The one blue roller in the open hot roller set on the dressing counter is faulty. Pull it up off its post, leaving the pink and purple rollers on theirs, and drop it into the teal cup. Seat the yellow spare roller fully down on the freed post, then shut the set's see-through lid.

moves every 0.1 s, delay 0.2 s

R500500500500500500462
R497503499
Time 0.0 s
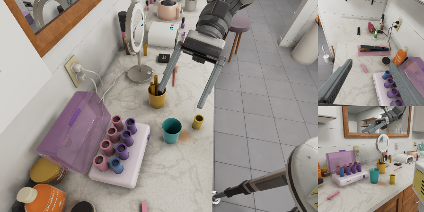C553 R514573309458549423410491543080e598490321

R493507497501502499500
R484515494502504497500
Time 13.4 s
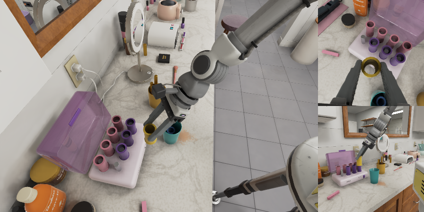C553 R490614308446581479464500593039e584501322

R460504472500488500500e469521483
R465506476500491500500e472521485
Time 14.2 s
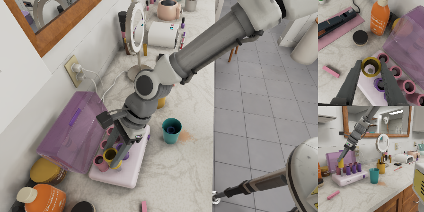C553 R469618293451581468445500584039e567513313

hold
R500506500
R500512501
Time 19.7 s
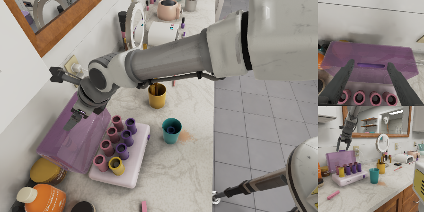C553 R441606320439578513521500598071e554522284

R500500500500500500497
hold
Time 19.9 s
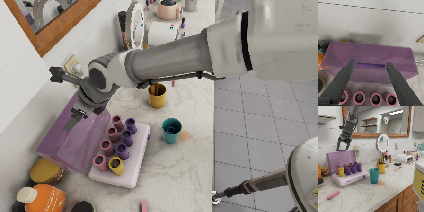C553 R441606320439578513521500598068e554522284

R500500500500500500497
hold
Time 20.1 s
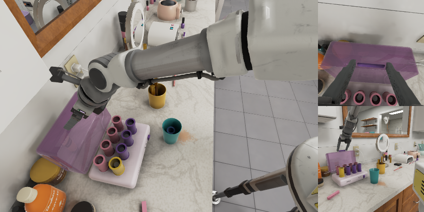C553 R441606320439578513521500598065e554522284

R500500500500500500497
hold
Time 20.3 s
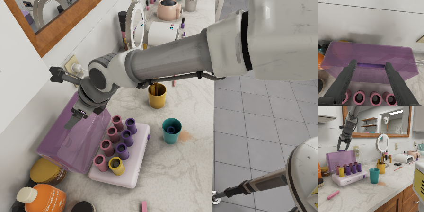C553 R441606320439578513521500598062e554522284

R500500500500500500497
hold
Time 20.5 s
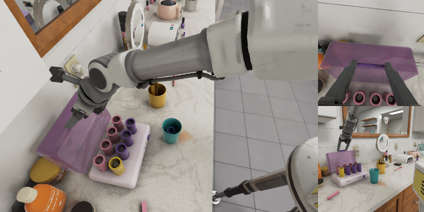C553 R441606320439578513521500598060e554522284

R503499499
R508498498500500501500
R517498496500500502500
R526498494500500503500
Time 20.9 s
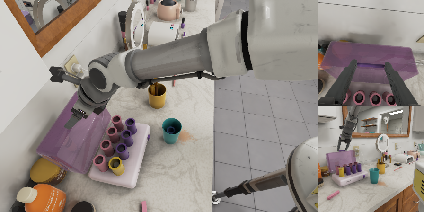C553 R442606320438578513521500598060e554520284

R534501493500500503500
R539505492501500503500
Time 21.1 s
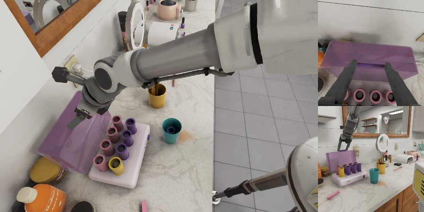C553 R446605319437576513521500598060e558514285

R541509491501500503500
R541514491500500503500
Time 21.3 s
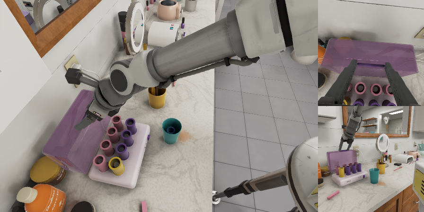C553 R453605318434574514521500598060e563507289

R539518492500500503500e520491539
R537522492500499503500
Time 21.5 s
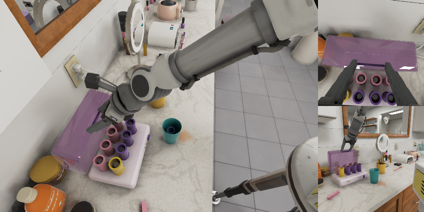C553 R461607316432572515521500598060e568503297

R534526492501499503500
R531529492501500503500
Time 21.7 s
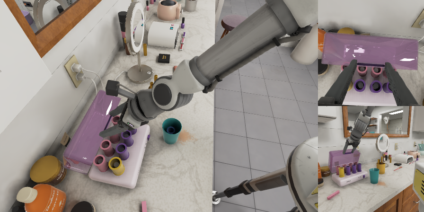C553 R469610314430570515521500598060e572502305

R528533493500500504500
R525536494500499504500
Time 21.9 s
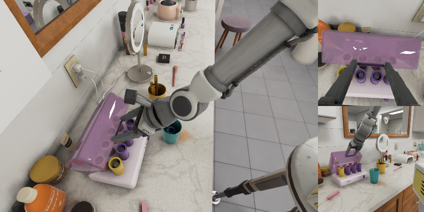C553 R477615313428568516521499598060e573504310

R521538495500499504500e491529523
R516537496500500504500
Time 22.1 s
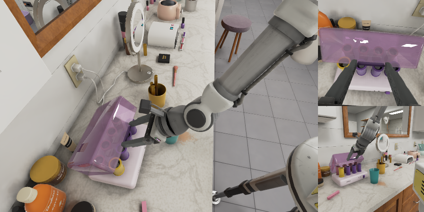C553 R482621311427566516521500598060e572508316

R512535496500500504500
R509532498501500503500
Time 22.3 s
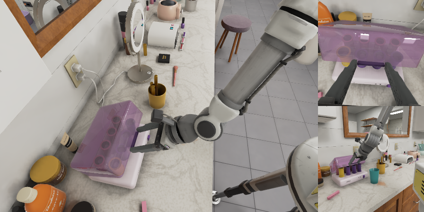C553 R486628310425564516521500598060e570514320

R506527499500500503500
R504521499500500502500
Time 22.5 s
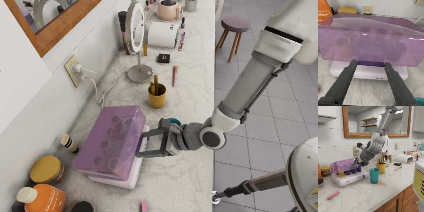C553 R489635310423562516521500598060e568521323

R502514500
R501509500
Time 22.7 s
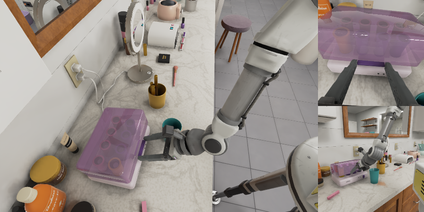C553 R490640310422560516520500598060e567526325

R501506500500500500500
R500505500
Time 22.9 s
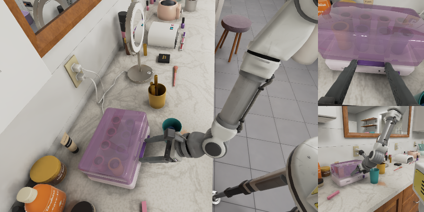C553 R490643309421559516520500598060e566528325

hold
R500502500
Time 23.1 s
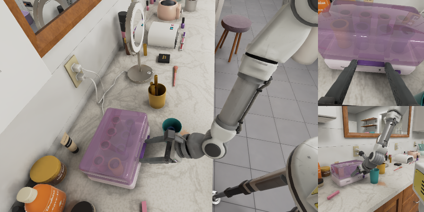C553 R490644309421559516520500598060e566529326

R500502500e497501496
R500502500
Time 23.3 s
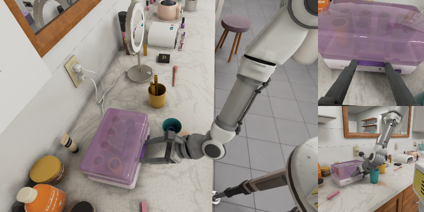C553 R490644309421559516520500598060e566529326

R500502500501500501500
R500502500
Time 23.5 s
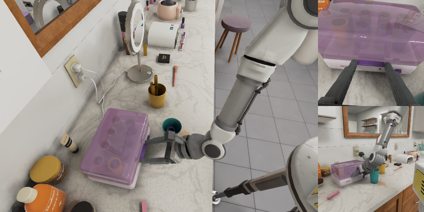C553 R490645309421559516520500598060e565529325

R500502500
R500501500
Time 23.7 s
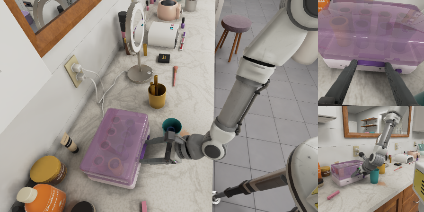C553 R490645309421559516520500598060e565530325

R500502500
hold
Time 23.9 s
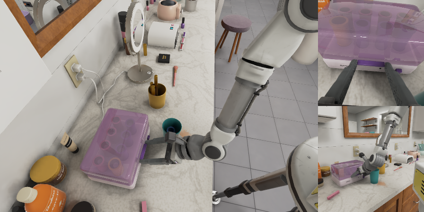C553 R490645309420558516520500598060e565530325

hold
R500500500500500500500
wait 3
R500500500500500500512
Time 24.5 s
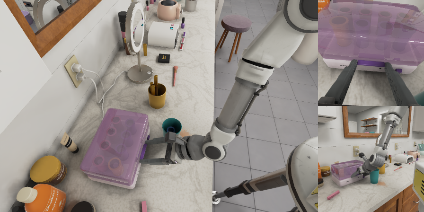C553 R490645309420558516520500598060e565531325

hold
hold
hold
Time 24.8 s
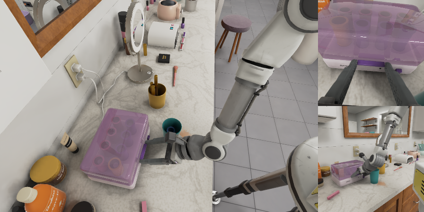C553 R490645309420558516520500598070e565531325

R501499500500500499500
R506496499500500498500
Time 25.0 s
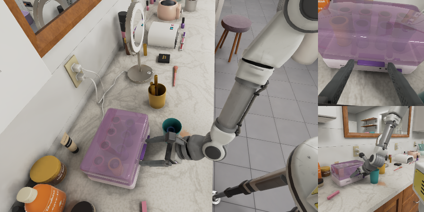C553 R490645309420558516520500598072e565531325

R511489497499500497500
R517480496499500495500
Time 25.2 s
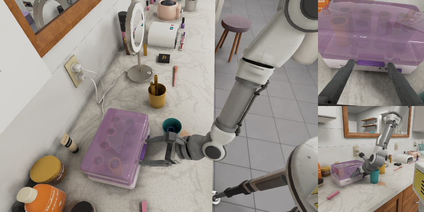C553 R491645309421559517520500598072e565529325

R520470496499500492500
R521461496498500490500
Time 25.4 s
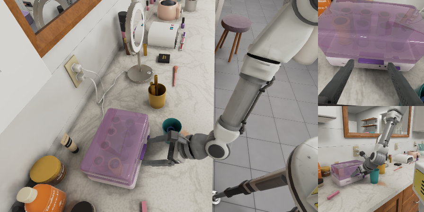C553 R494641309423562516520500598072e567524324

R520455496497500489500e529438473
R517455497497500489500e531441467
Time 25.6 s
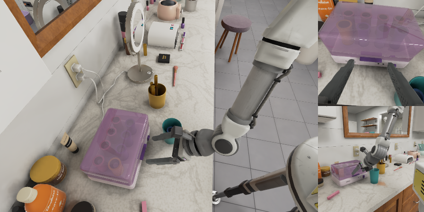C553 R499634308427567515520500598072e572513322

R513460497498500490500e529452468
R509471498499500493500
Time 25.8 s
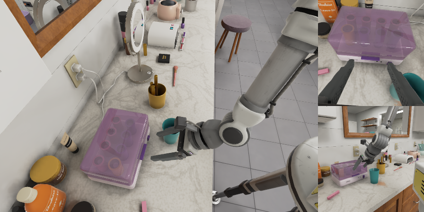C553 R502624307432572514520500598072e578501315

R506482499
hold
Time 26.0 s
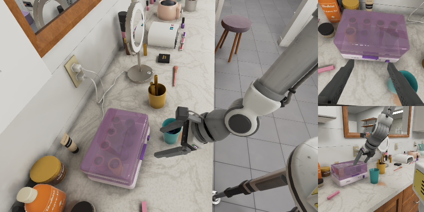C553 R504618307436576513520500598072e583494310

R500498500
hold
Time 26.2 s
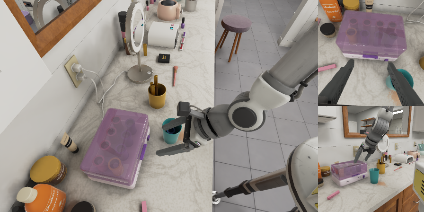C553 R505616306437576513520500598072e585492309

hold
hold
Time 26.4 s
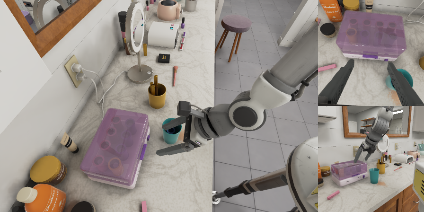C553 R505616306437576513520500598072e585492309

hold
hold
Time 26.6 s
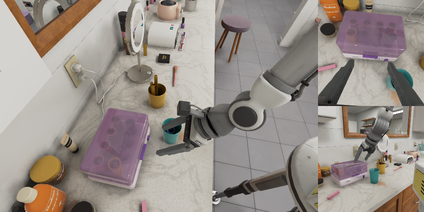C553 R505616306437576513520500598072e585492309

hold
hold
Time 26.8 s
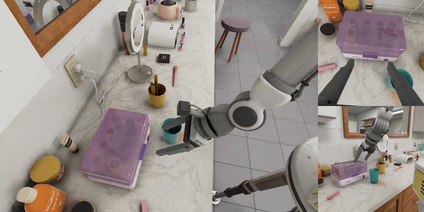C553 R505616306437576513520500598072e585492309

hold
hold
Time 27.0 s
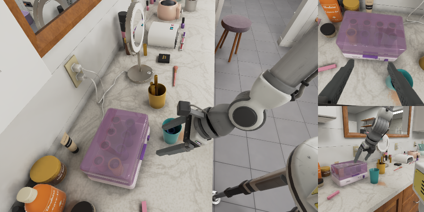C553 R505616306437576513520500598072e585492309

done
